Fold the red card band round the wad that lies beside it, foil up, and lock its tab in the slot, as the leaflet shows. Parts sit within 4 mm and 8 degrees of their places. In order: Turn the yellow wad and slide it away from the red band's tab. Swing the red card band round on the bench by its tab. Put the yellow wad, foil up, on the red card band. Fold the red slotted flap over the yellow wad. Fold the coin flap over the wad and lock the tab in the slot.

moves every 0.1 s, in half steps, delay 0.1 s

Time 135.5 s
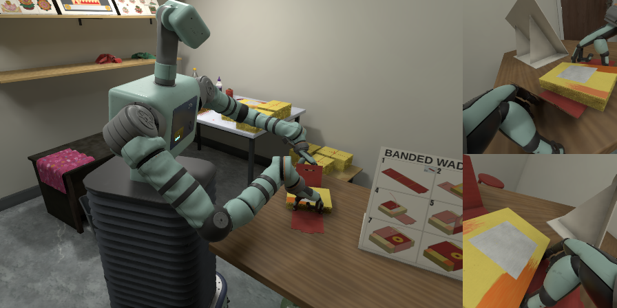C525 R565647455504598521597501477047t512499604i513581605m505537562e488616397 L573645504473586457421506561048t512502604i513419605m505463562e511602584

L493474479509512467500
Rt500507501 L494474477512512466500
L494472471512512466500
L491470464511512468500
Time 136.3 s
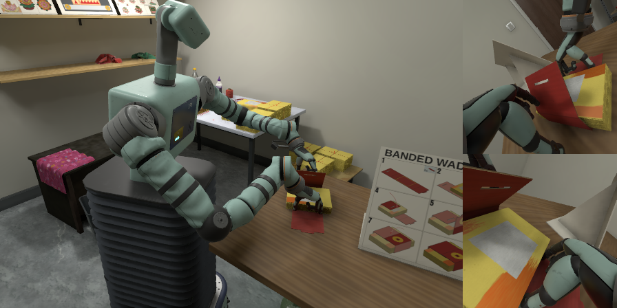C525 R565647455504598521597501477047t512500604i513581605m505537562e488616397 L572636490513595471441531575048t512502604i513419605m505463562e511605581

L497514466496500484500
L499520475494496490500
Rt499507500 L499520483494494492500
L498518491495490495500
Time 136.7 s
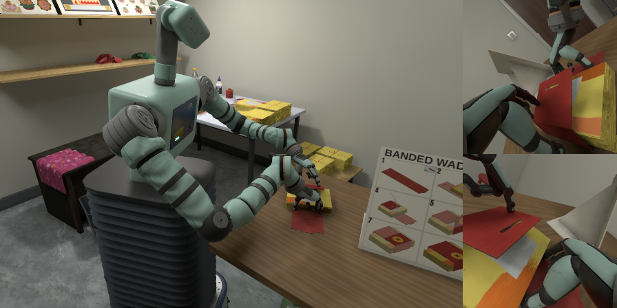C525 R565647455504598521597501477046t512500604i513581605m505537562e488616397 L572640484524592469444539573048t512502604i513419605m505463562e509613576

L498512499497482497500
L499508504497474497500
Rt500508500 L499502504497482497500
Ri500500499 Li499501500
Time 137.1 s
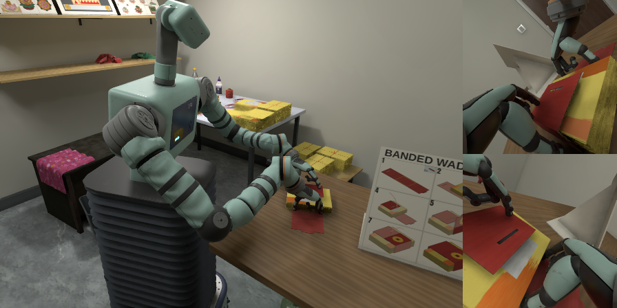C525 R565647455504598521597501477046t512500604i513581605m505537562e488616397 L572642484530590470436543563049t512502604i513418605m505463562e502622571

hold
Rt500508501
Li500501500
hold
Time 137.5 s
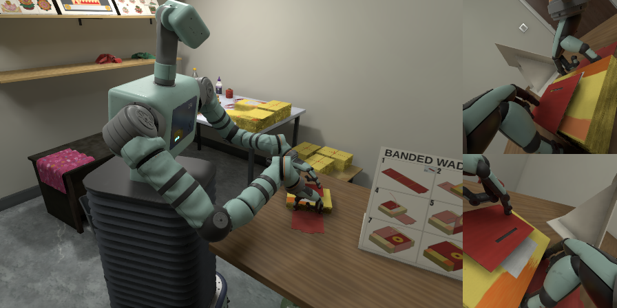C525 R565647455504598521597501477045t512501604i513581604m505537562e488616397 L572642484531590470435543563048t512502604i512419604m505463562e500624570

Ri500500501 L501500498
hold
hold
L500498500
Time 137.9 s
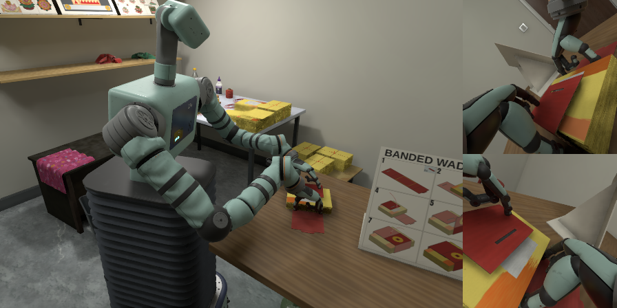C525 R565647455504598521597501477045t512501604i513581605m505537562e488616397 L573643484531590470435543563048t512502604i512419604m505463562e500624570

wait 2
R498494493496500499500t500504499i500498498
R496484486492500500500t500504495i500492491 Li501501501
R492478475489500501500t500506487i500489487
R490478462487500503500t500505488i500491489
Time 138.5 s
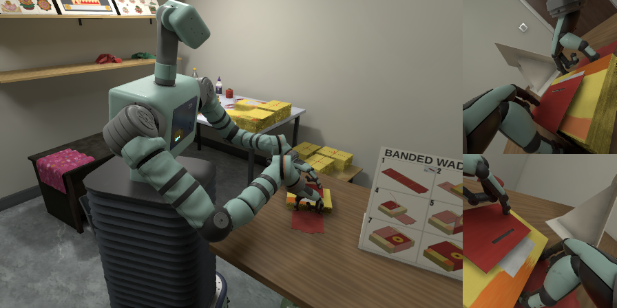C525 R564646453504598518597500477039t513505603i513577602m505537562e489616397 L573643484531590470435543563048t512502604i513419605m505463562e500624570

R486484454485500502500t500506496i500497500
R484488452485500502500t501512499i502488497m500500498e497490474
R487494451484500504500t500500498i500499498m500500501e497490472
R488498453486500504500t500502498i500498499m500500499e494494476 Li499500499
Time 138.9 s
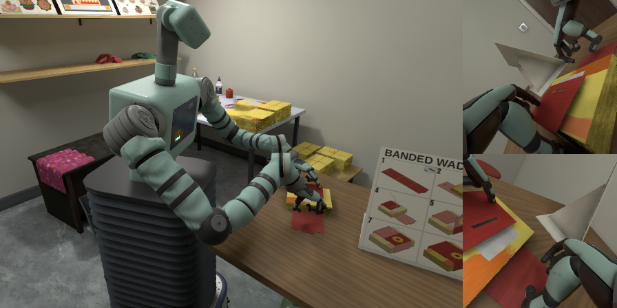C525 R562643443502600507597500477025t513513594i513566595m505537562e488614392 L573643484531590470435543563048t512502604i513420605m505463562e500624570

R489502457t499495497i499506499m500500501e488498476
R488506461496500501500e484498475
R487510463t500497499
R490510468
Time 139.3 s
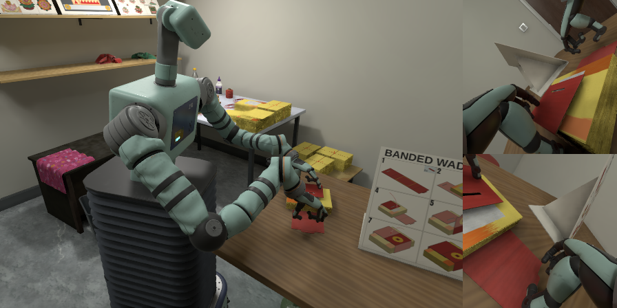C525 R560644434500600500597500477027t513513591i513567592m505537562e485614386 L573643484531590470435543563048t512502604i512419604m505463562e500624570

R493506479
hold
hold
R500496500 Li501501501
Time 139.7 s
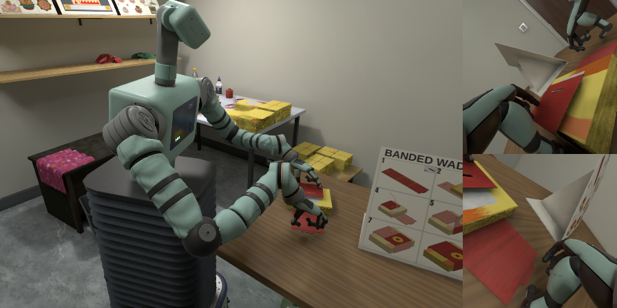C525 R559646429500600500597500478028t513511591i513568591m505537562e482614383 L573643484531590470435543563048t512502604i512419604m505463562e500624570

R500498500 L498498499500498500500
R500506500 L499500498501490498500
R500514500500502500500 L499500496499482498500
R500516500 L499502498
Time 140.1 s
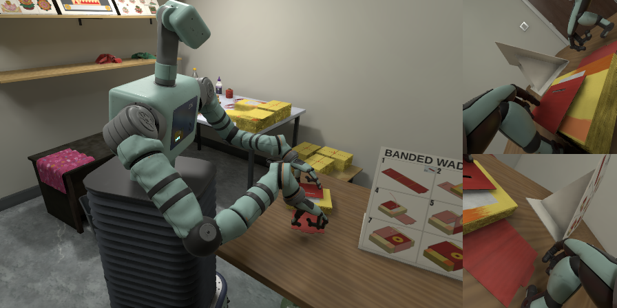C525 R559646429500600500597500477028t513511591i513568591m505537562e482614383 L573643484532590471434544561048t512502604i513419605m505463562e499625568

R500516500 L498504499
R500512500 L498504499501498498500t501501500
R498508499 Lt502501500
R498504499 Li499500499
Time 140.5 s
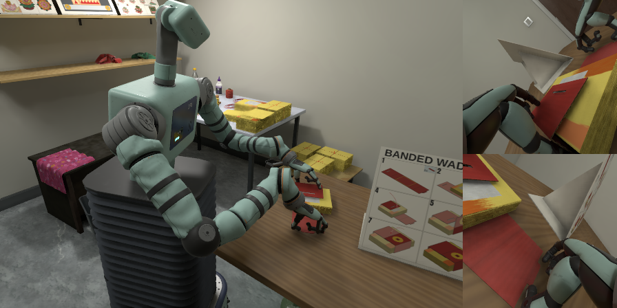C525 R559650429500600500597500477028t513511591i513568591m505537562e482615384 L573643484535590472431544557047t512501604i513420605m505463562e497628566

Lt502502500
hold
Lt503502500
Rt500502500i500497501 Lt503503500
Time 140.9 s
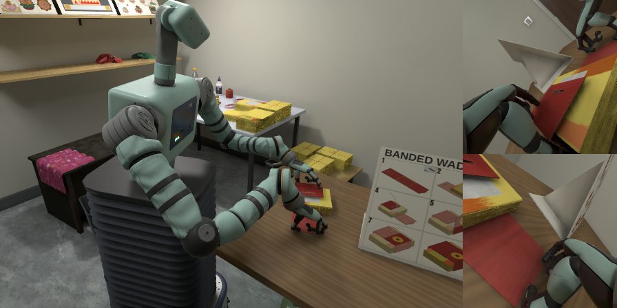C525 R559651429500600500597500477028t513511590i513568591m505537562e482615384 L573643484535590472430544557047t512501604i512419604m505463562e496628565

Rt501505500i501495501
Li500500501
Ri501495500 Lt503503500
Rt500499500i500495500
Rt499497500i500495500 Lt504504499
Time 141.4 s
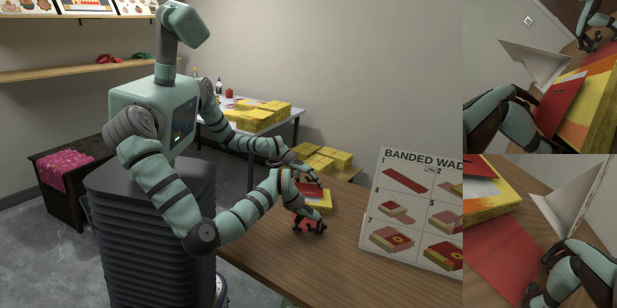C525 R559651429500600500597500477022t514515591i514564591m505537562e482615384 L573643484535590473430544557048t512501604i512419605m505463562e497628565

Rt500498500i500499500 L501504498498500499500i501501500
Rt500503499i500497499m500500499
Rm500500498
Rt500505499i500496499m500500497 Lt504503500
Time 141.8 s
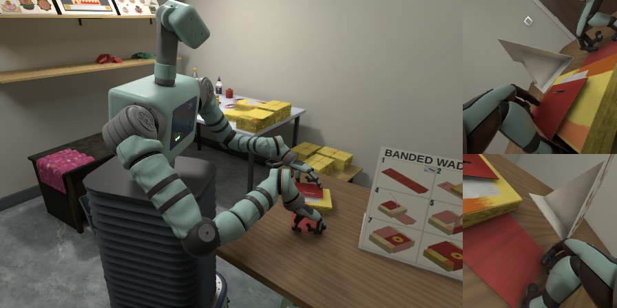C525 R559651429500600500597500477022t513514590i514561591m505537562e482615384 L573643484534590472430544557048t512502603i513419605m505463562e497628566

Ri501495499m500500497
Rt500505499i501494499m500500497
Ri501493498m500500497
R501498498
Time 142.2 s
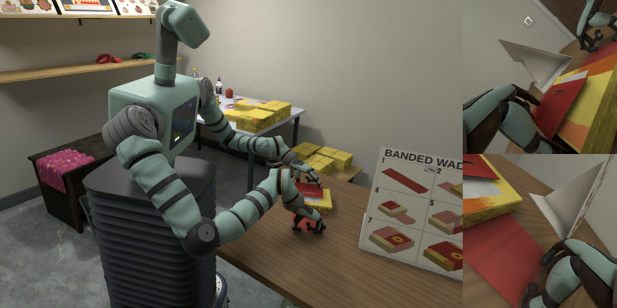C525 R559651429500600500597500477022t513515591i514561591m505537559e482615384 L573643484534590472431544557048t512502604i513419605m505463562e497628566

R500492500t500507498i501492497m500500498 Lt504504500
R500484500 Li499501500
R499474502496500501500t501508498i502490497m500500498
R499468504491500502500t501505498i501493498m500500498
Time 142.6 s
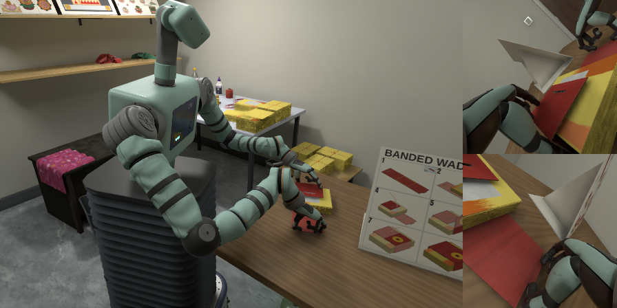C525 R559649429500600500597500477021t513515591i514561591m505537556e482615384 L573643484534590472430544557048t513502604i513419605m505463562e497628566

R502462509489500501500 Lt505504499
R503462513487500503500t500504499i500494499m500501498
R502462515484500504500i501494498e531484523
R503464518482500505500t500506498i501493497 Li501500500
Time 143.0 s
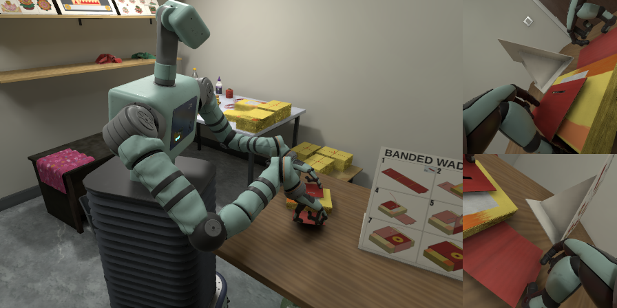C525 R560642431498600492597500477021t513515591i514561592m505537554e486613387 L573643484534590472431544557048t513502604i512420605m505463562e497628566

R505466520482500505500t500507498i501492497
R504466522482500503500t501508498i502491497
R504468524482500503500t501509497i502490496
R505472528484500504500t501510497i502489496
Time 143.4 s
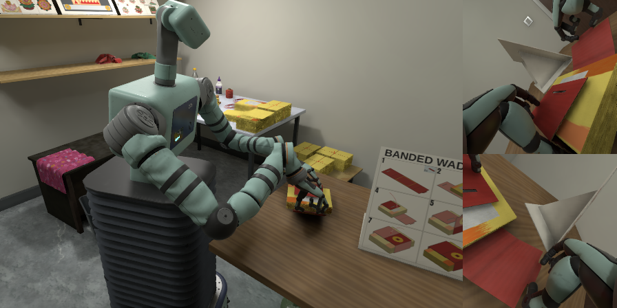C525 R561635434495598479597500477022t513515591i514561592m505538553e493610394 L573643484534590472431544557048t513502604i513419605m505463562e497628566

R504474530484500506500
R506476531482500505500e530474540
R505478533482500503500e533464530
R505480535484500504500e533462532 L497504497
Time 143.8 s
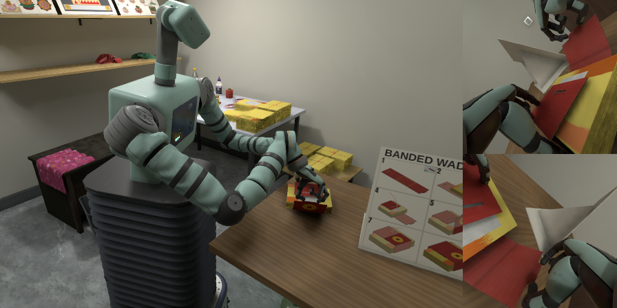C525 R562629440492594466597500476022t513515591i514561592m505538553e498607404 L573643484534590472431544557048t513502604i513419605m505463562e497628566

R507484535486500504500t501508498i502490497e530462535 Lt504504499
R507486533487500503500t501509497i502489496e526464532 Li499500500
R503490519t501510497e515476519
hold
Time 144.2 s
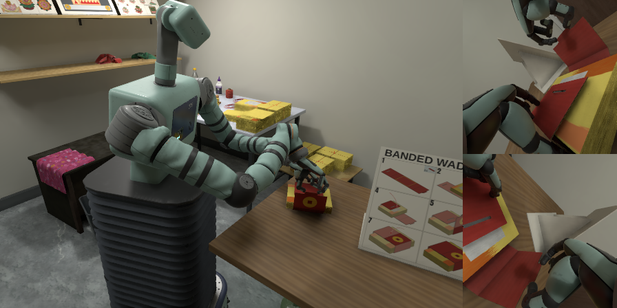C525 R564626448489589455597500476022t514515591i514561592m505538553e505599412 L573643484534590472431544557048t513502603i513419605m505463562e497628566

R497496497500498500500
R497498497 L497504497t504504500
hold
hold
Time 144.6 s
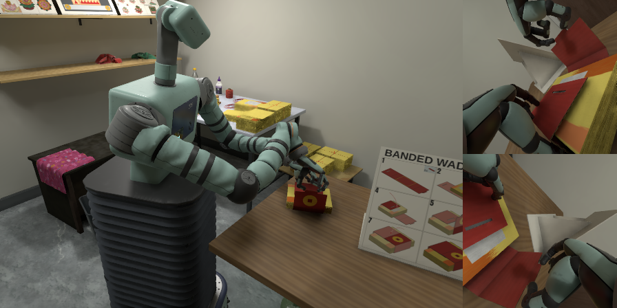C525 R564626448489588454597500477022t514515591i514561592m505538553e505598412 L573643484534590472431544557048t512502603i512419604m505463562e497628566

hold
Rt500505498i500494498 Li501501500
Rt500501500i500499500
Rt500499500i500501500
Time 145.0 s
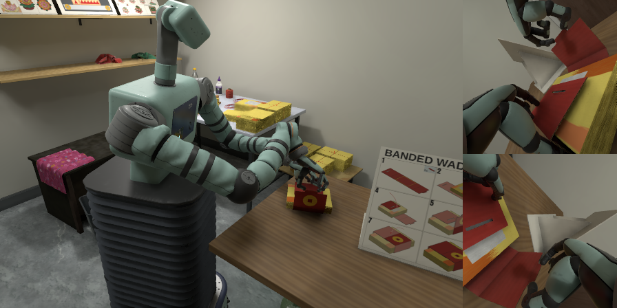C525 R564626449489588454597500477022t513515591i514561592m505538553e505598412 L573643484534590472431544557048t513502604i513419604m505463562e497628566

Rt500498500i500502500
Rt500497500i500503500
Rt499496500i500506500m500499504
Ri499505499m500498506
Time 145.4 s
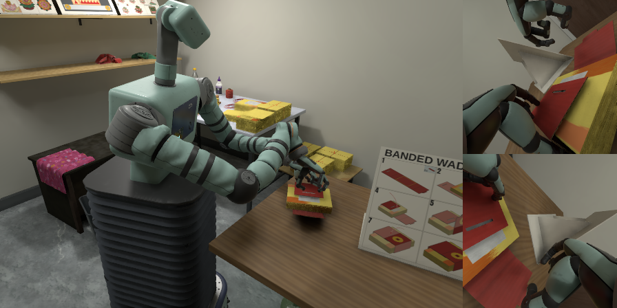C525 R564626449489588454597500477025t513513591i514564592m505538553e505598412 L573643484534590472430544557048t513502604i513419604m505463562e497628566

Rm500499506
Rt500500499m500500505 Lt505504500
Rm500501504
R497496495504492501500e503490482
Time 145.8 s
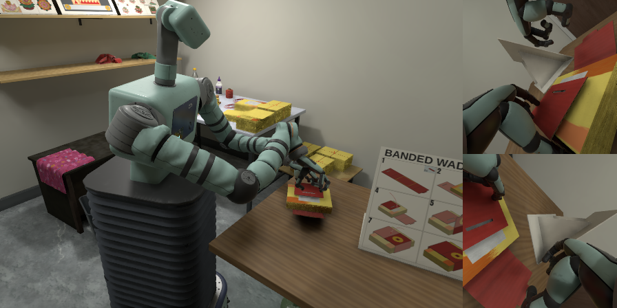C525 R564626449489588454597500477029t513511591i513568591m505536560e505598412 L573643484534590472430544557048t513502604i513419604m505463562e497628566

R495494488510480503500 Li499501501
R492494483512470503500 Lt503504499
R492494483513466504500
R492494483513466504500
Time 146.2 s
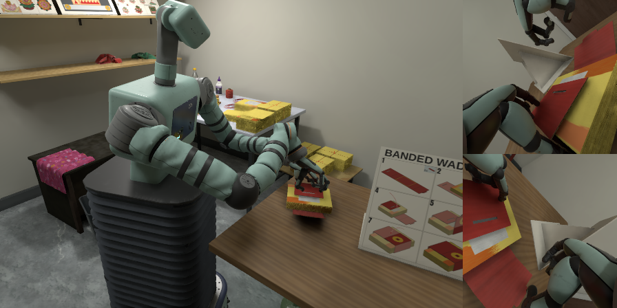C525 R563625446495591459600503494029t513511590i513568591m505537562e505597404 L573643484534590472431544557048t513502604i512419605m505463562e497628566

R492494483513466504500
R494496484513466504500 Lt503504500
R495498482515468504500
R493500481515468506500 Li501500499
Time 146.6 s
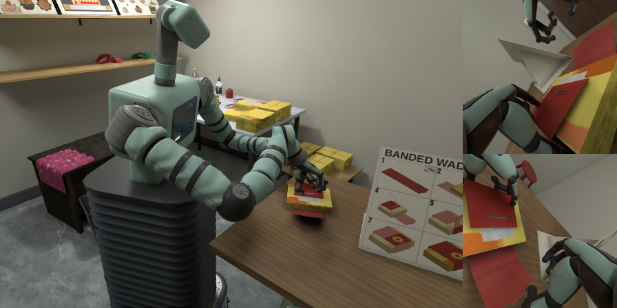C525 R562625444502595468598505521029t513511590i513568591m505537562e501596392 L573643484534590472431544557048t512502604i512420605m505463562e497628566

R492504483513466506500
R494506484513466504500
R494508484513466504500 Lt502504499
R495506482513466504500
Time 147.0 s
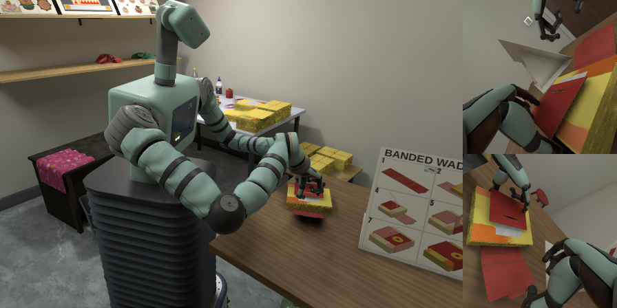C525 R561626440506597478589505545029t513511590i513568591m505537562e495597382 L573643484534590472430544557048t512502604i513419604m505463562e497628566

R495508482515468504500
R494510484515468504500
R494512484513466504500
R494512484513466504500
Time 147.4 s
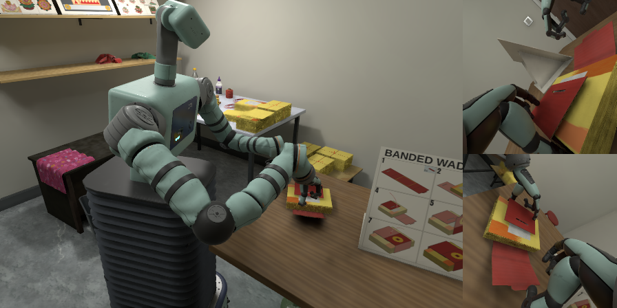C525 R560629437507599491575501567029t513511590i513568591m505537562e490598375 L573643484534590472430544557048t512502603i513419604m505463562e497628566

R497510482513466504500 Li499501501
R496510484513466504500
R494510484513466504500
R495508488510474503500 Lt503503500
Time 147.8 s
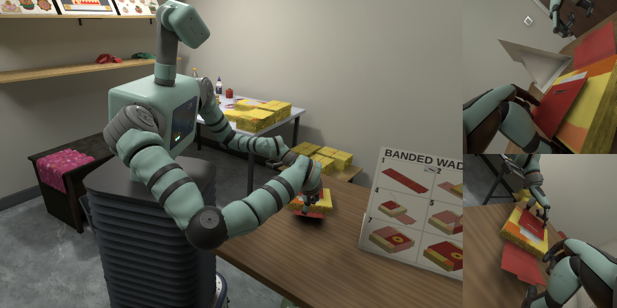C525 R559632434505600503555495584029t513511590i513568591m505537562e486599373 L573643484534590472430544557048t512502603i512419605m505463562e497628566

hold
R501498498502498501500
R500498500
Lt503503500i501500499
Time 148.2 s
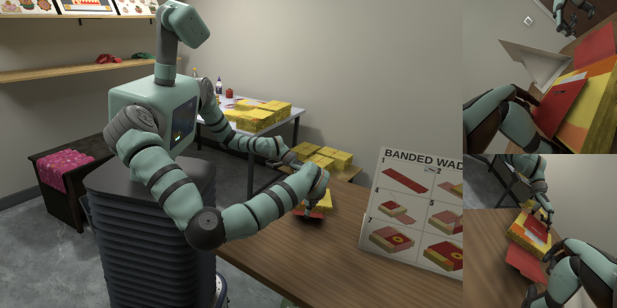C525 R559632433503600507548493588029t513511590i513568591m505537562e486600373 L573643484534590472430544557048t512502604i512419605m505463562e497628566

R498506501t501505500i501495500
R499518502498500499500t501511500i501489500
R499526502498500501500t500503500i500498500
R500528500t501508498i501492497m500500498 Lt502503499
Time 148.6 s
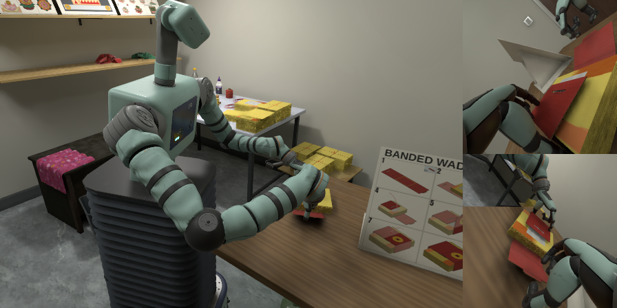C525 R559636433503600506547493588019t513517591i514561591m505537562e486601373 L573643484534590472430544557048t512502604i513419604m505463562e497628566

R500528500498500499500t500499500i500497500m500499500
R499526502498500499500i500496501m500500501 Li500501501
R499526504498500501500t501500501m500500501
R498526506t501503500 Lt502503500
